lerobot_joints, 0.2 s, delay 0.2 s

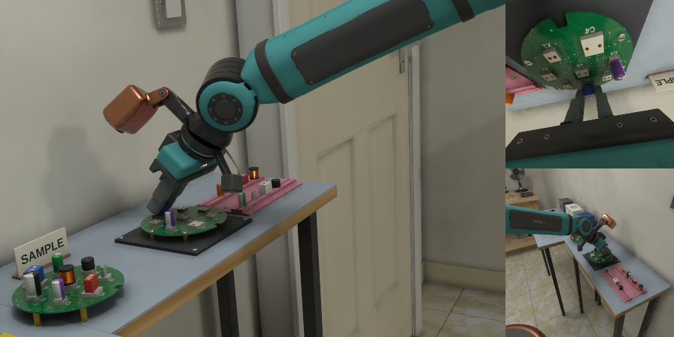R joints -9 -4 117 -18 29 27, 730 69 44, 65 -5 -76, 8 100 0, 21. Camera 151 875 342, 44 -86 -25, -89 -44 -7
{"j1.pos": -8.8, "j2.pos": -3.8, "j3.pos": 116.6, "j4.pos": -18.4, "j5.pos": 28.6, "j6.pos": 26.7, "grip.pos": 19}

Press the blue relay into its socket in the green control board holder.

{"j1.pos": -8.9, "j2.pos": -3.9, "j3.pos": 116.4, "j4.pos": -18.3, "j5.pos": 28.9, "j6.pos": 26.6, "grip.pos": 32}
